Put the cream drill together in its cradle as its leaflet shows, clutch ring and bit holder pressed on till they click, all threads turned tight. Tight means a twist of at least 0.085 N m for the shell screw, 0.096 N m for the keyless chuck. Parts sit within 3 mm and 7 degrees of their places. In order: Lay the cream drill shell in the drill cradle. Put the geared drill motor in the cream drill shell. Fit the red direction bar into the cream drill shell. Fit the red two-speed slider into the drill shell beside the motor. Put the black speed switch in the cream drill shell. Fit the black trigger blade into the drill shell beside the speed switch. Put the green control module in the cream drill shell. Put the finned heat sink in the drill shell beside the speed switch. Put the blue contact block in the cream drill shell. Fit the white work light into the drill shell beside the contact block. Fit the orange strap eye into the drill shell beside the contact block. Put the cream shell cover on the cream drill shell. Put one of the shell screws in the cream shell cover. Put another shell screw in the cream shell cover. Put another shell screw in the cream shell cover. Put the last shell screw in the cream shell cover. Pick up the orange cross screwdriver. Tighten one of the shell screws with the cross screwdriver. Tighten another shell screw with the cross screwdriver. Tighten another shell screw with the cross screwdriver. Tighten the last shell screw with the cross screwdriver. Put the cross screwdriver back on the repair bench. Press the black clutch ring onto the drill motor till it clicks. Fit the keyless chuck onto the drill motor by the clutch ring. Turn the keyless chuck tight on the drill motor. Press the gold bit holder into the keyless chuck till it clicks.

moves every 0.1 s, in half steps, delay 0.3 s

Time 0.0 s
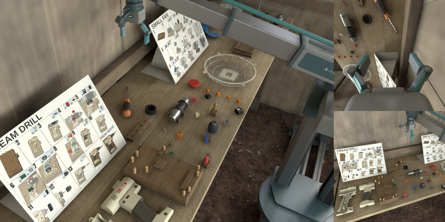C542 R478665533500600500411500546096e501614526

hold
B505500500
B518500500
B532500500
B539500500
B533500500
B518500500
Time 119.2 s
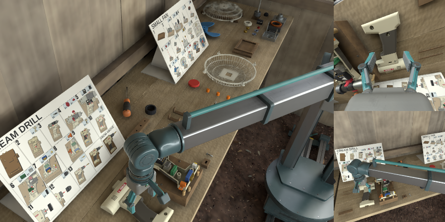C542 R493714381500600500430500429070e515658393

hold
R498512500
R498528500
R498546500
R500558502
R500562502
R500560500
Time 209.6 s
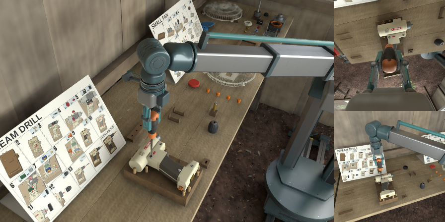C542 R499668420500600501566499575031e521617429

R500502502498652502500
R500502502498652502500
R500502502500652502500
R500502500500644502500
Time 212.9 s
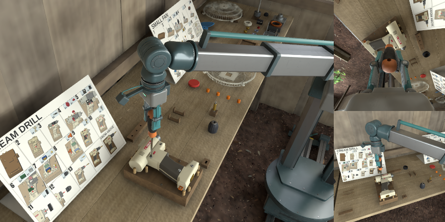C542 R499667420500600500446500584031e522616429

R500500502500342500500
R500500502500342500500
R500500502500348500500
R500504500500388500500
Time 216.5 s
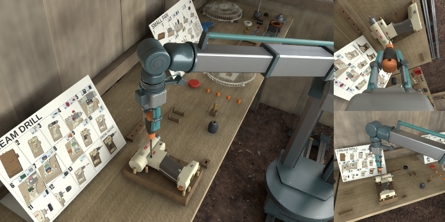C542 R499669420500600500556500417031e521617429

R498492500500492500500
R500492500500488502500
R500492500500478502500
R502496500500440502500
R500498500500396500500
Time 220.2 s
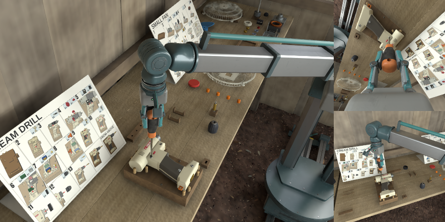C542 R499669420500600500400500492031e522617429

R498502498498662500500
R498502498498662500500
R498502498498662500500
R498502500498662500500
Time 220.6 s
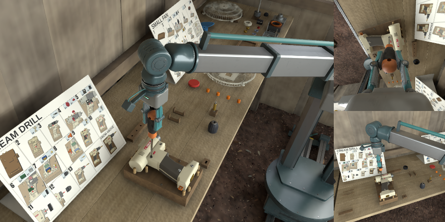C542 R499669420500600500431500573031e522617429

R498502500498662500500
R498502500498662500500
R498502500500664500500
R498502500500664500500
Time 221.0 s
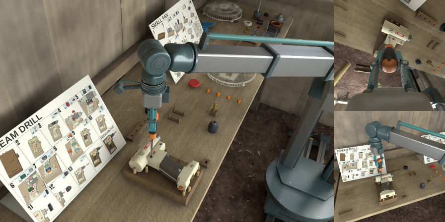C542 R499669420500600500514499599031e521617428

R498502500500664502500
R498502502500662502500
R500502502498662502500
R500502502498662502500
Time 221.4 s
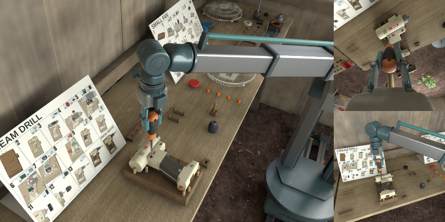C542 R498669420500600501586499550031e521618428

R500502502500662502500
R500502500500654502500
R500502500500612500500
R500502500500564500500
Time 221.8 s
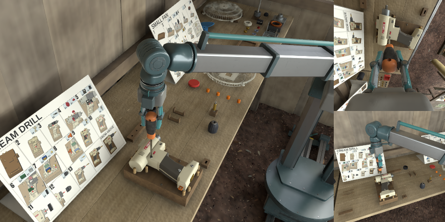C542 R498669420500600500593500464031e521618429

hold
hold
hold
hold
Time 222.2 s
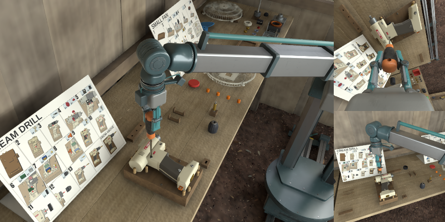C542 R499669420500600500557500418031e521618429

R500496500500496500500
R498492500500492500500
R498492500500488500500
R500492500500478502500
R500496500500438500500
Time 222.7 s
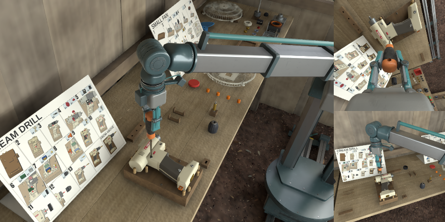C542 R499669420500600500556500417031e521618429

R500498500500396500500
R500500498500362500500
R500500498500348500500
R500500498500342500500
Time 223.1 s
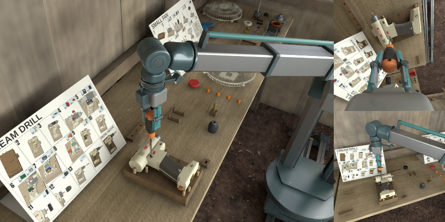C542 R498668420500600500571500430031e521617429

R500498498500342500500
R500500498500340500500
R500500498500340500500
R502500500500340500500
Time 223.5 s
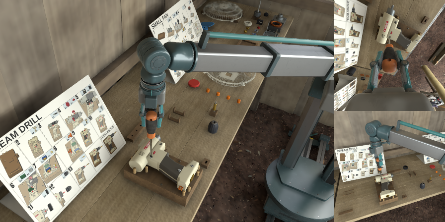C542 R498668420500600500600500505031e521617429

R502500500500342498500
R502498500500342498500
R502498500500342500500
R502500500500340500500
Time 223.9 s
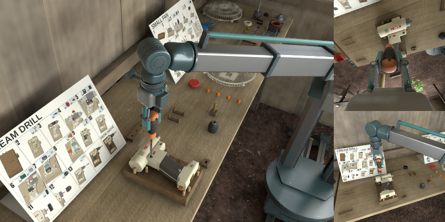C542 R498668420500600500568500573031e521617429

R502500500500340500500
R500500500500340500500
R500500500500340500500
R500498502500340500500
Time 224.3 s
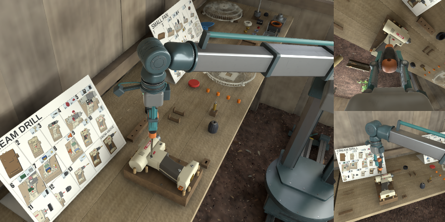C542 R499668420500600500476500597031e521617429

R502498502500340500500
R502498502500340500500
R500500502500340500500
R500500502500342500500
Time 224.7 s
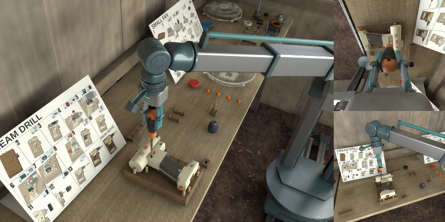C542 R499668420500600500410500543031e521617429

R498500502500350500500
R500504502500390500500
R500510500500436500500
hold
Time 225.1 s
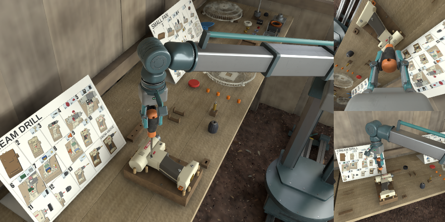C542 R499668420500600500409500458031e521617429

R500506500500500500500
R500504500500544500500
R500504500500590500500
R500504498500626500500
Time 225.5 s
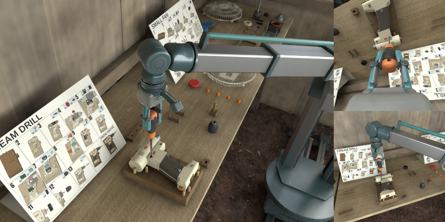C542 R499669420500600500431500427031e521617429

R500502498500642500500
R500502498500646500500
R500502498500648500500
R500502498500648500500
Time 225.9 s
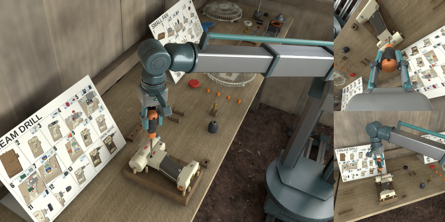C542 R499669420500600500410500457031e521618429

R500502498500648500500
R498502498498648500500
R498502498498648500500
R498502498498648500500
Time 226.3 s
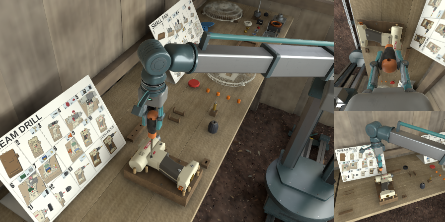C542 R499669420500600501411500545031e522618429

R498502498500648500500
R498502498500648500500
R498502500498648502500
R498502500498648502500
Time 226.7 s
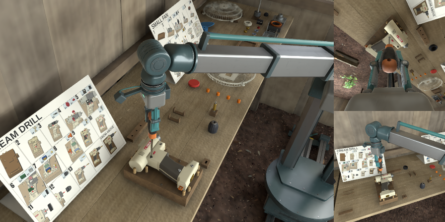C542 R499669420500600501472500596031e521618429

R498502502498648502500
R498502500498648500500
R498502500498648502500
R498502500500648502500
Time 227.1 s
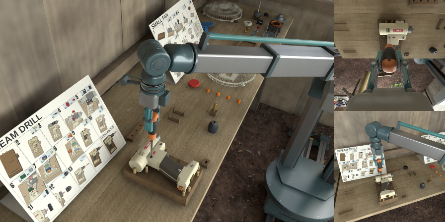C542 R499669420500600501551499586031e521618428

R498502500500648502500
R498502502500648502500
R500502502498640502500
R500502502498602502500
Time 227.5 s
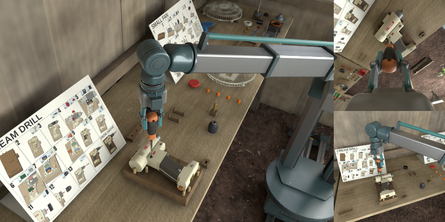C542 R499669420500600501598500521031e521618429

R500502500500558502500
hold
hold
hold
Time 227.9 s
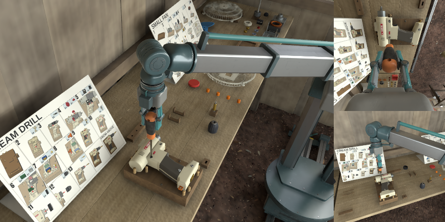C542 R498669420500600500588500453031e521618429

hold
R500502500500548500500
R500502502500588502500
R500502502500588502500
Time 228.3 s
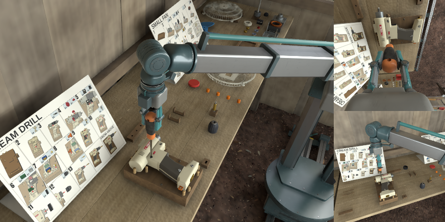C542 R499669420500600500585500448031e521618429

R500502502500556502500
hold
R498502500
R498502500500502500500
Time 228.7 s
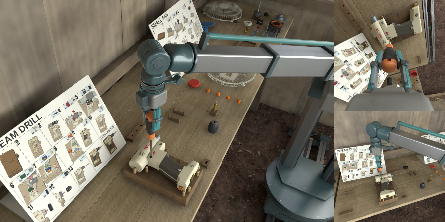C542 R499669420500600500564500423031e521618429

hold
hold
R500496500500496502500
R500492500500492502500
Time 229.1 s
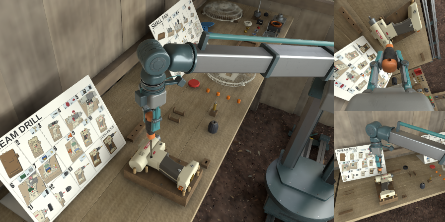C542 R499669420500600500556500417031e521618429

R500492500500486502500
R500492500500476500500
R500496500500440500500
R500498498500400500500
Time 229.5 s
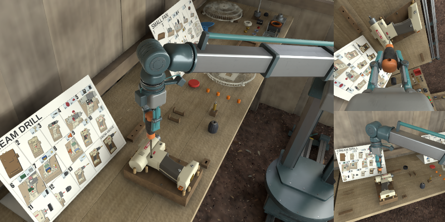C542 R498669420500600500557500418031e521618429

R500500498500368500500
R500500498500352500500
R500500498500348500500
R500500498500346500500
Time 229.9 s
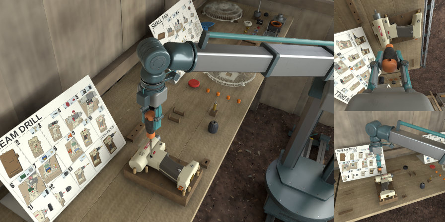C542 R498668420500600500582500443031e521617429

R500498498500346500500
R500500498500352500500
R500504500500392500500
R500510500
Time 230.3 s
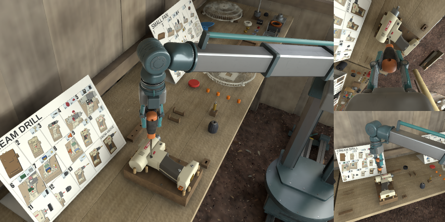C542 R498668420500600500597500523031e521617429

hold
R500508500500500500500
R500508500500540498500
R498508500500582498500
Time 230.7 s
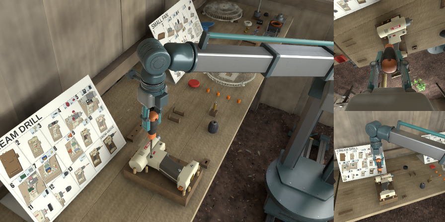C542 R499668420500600500569501572031e521617429

R498508502500616498500
R500508502500624498500
R500508502500594500500
R500508502502556500500
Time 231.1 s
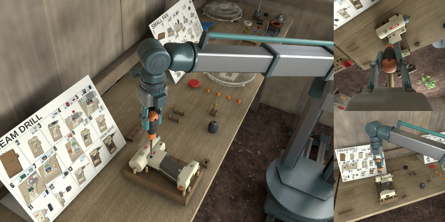C542 R498668420500600500584500554031e521617429

hold
hold
hold
hold
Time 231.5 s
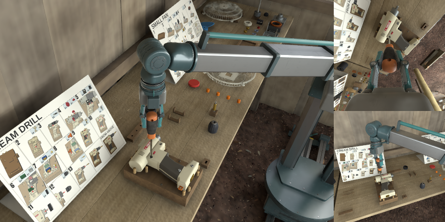C542 R499668420500600499600500509031e521617429

R500504500500530500500
R498504500500560500500
R498504500500584500500
R500504500500588500500
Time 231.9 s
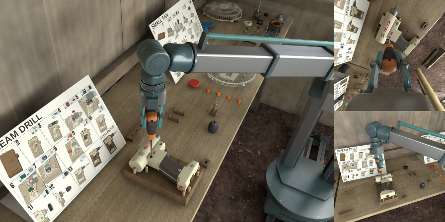C542 R498669420500600500600500507031e521618429

R500504500500566502500
hold
hold
R498504500500506500500
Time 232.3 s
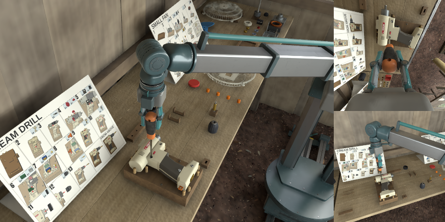C542 R498669420501600500596500472031e521618429

hold
hold
R500504500500530500500
R500504500500560502500
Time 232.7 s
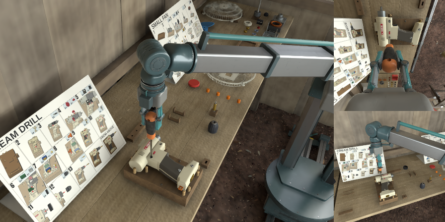C542 R498669420500600500590500457031e521618429

R500504500500584502500
R500504500500588500500
R500504500500566500500
hold
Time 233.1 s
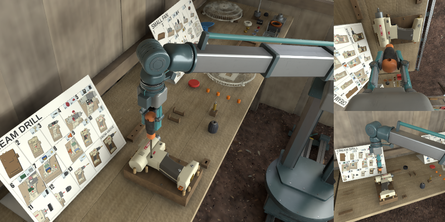C542 R499669420500600500581500441031e521618429

hold
hold
hold
R498502500500502500500
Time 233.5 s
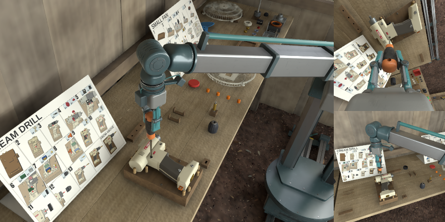C542 R499669420500600500557500418031e521618429

hold
hold
hold
R500496500500496500500
R500492500500492502500
